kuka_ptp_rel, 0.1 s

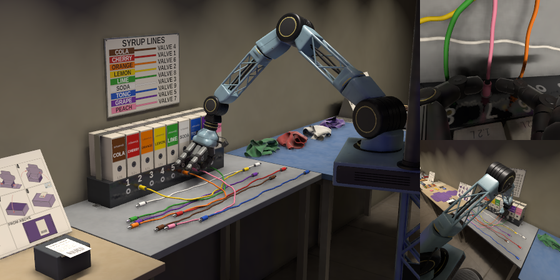R joints 36 53 22 91 -8 31 -90, 802 -217 55, 21 16 -96, 26 94 22, 18, tips 0 -23 157, 30 125 156, 0 19 160, -30 124 158. Torso joints 583. Base. Camera -78 2043 781, 34 -91 -24, -94 -35 0

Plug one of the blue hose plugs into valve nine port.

PTP_REL {A1 0.00, A2 -2.65, A3 -0.94, A4 3.68, A5 0.37, A6 -1.67, A7 1.91}
GRIP(16.7)
SET_thumb({thumb_x 0.0, thumb_y 1.0, thumb_z -0.3})
